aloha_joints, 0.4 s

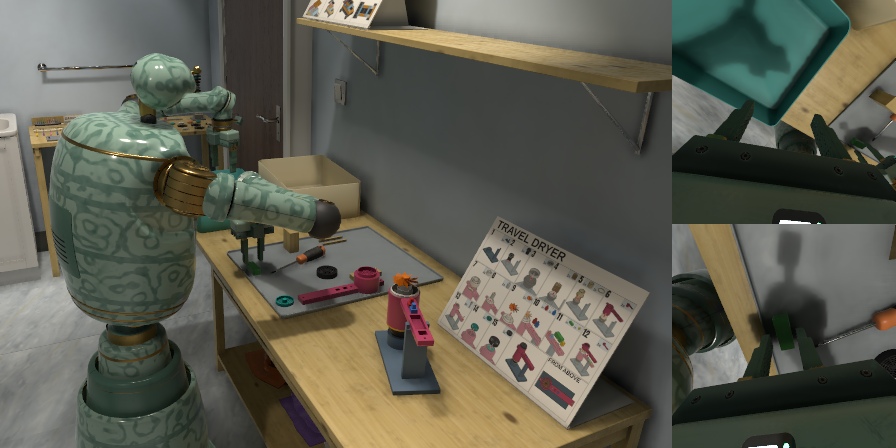R joints 81 23 -92 124 107 -112 54, 342 -48 48, 0 1 -100, 99 -12 0, 34. L joints 107 64 -86 116 139 -121 105, 439 301 210, 0 0 -100, 19 -98 0, 80. Torso joints 274. Base. Camera -432 -1421 792, 57 73 -38, 80 -60 3
[1.871, 1.123, -1.496, 2.031, 2.429, -2.118, 1.835, 0.73, 1.420, 0.404, -1.599, 2.157, 1.869, -1.956, 0.942, 0.31, 0.274, 0.000, 0.000, 0.000]

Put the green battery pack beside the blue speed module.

[1.871, 1.123, -1.496, 2.032, 2.429, -2.118, 1.835, 0.73, 1.369, 0.411, -1.613, 2.135, 1.800, -1.937, 0.908, 0.31, 0.274, 0.000, 0.000, 0.000]
